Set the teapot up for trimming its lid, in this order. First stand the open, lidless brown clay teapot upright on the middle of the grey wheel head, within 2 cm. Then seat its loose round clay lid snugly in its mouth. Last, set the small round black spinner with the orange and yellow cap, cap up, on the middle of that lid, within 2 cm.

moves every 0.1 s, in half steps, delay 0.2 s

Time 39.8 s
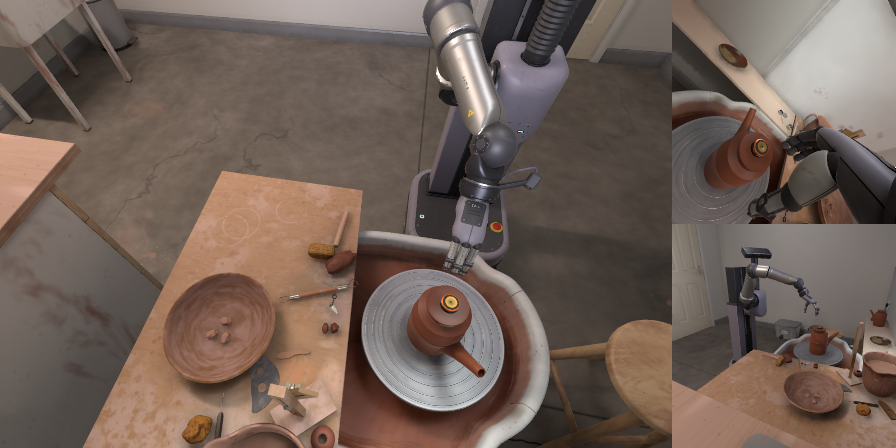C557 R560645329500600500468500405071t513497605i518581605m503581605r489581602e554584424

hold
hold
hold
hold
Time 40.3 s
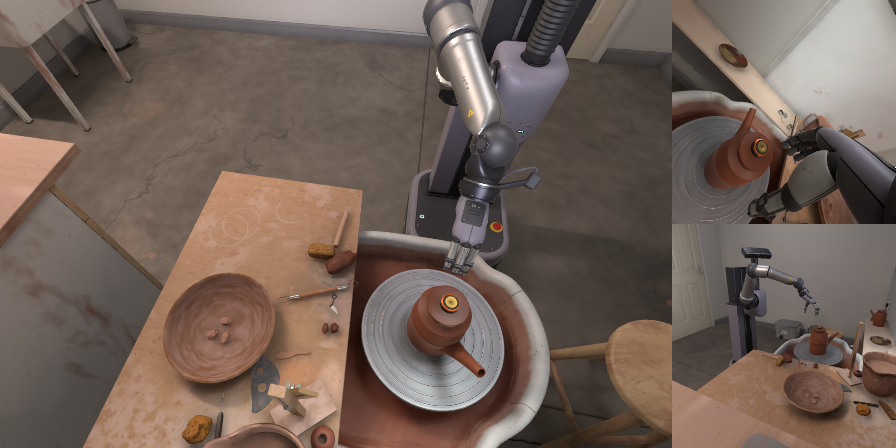C557 R560645329500600500468500405071t513497605i518581605m503581605r489581602e554584424

done
